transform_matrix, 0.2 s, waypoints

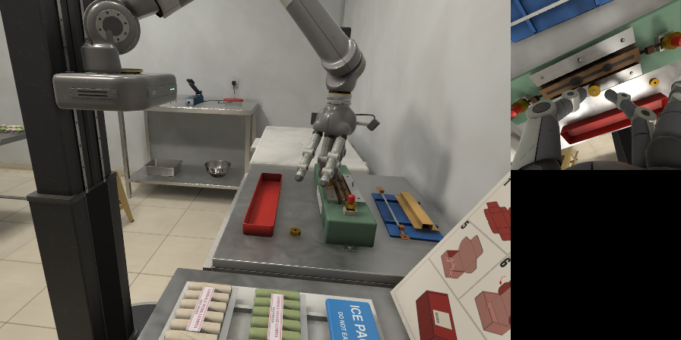R 613 5 103, -2 -5 -100, -44 -89 6, 31, tips 0 -28 176, 30 125 157, 0 26 178, -30 125 157. Base. Camera 499 -794 366, -9 94 -32, 99 11 3
matrix: 0.895 -0.445 -0.022 0.613 -0.445 -0.894 -0.052 0.005 0.003 0.056 -0.998 0.103; gripper: 0.031; thumb: 0.000 -0.028 0.176; index: 0.030 0.125 0.157; middle: 0.000 0.026 0.178; ring: -0.030 0.125 0.157
base: 0.000 0.000 0.000

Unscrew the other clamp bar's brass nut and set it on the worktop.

matrix: 0.895 -0.445 -0.021 0.613 -0.445 -0.894 -0.052 0.005 0.004 0.056 -0.998 0.097; gripper: 0.023; thumb: 0.000 -0.024 0.176; middle: 0.000 0.021 0.178
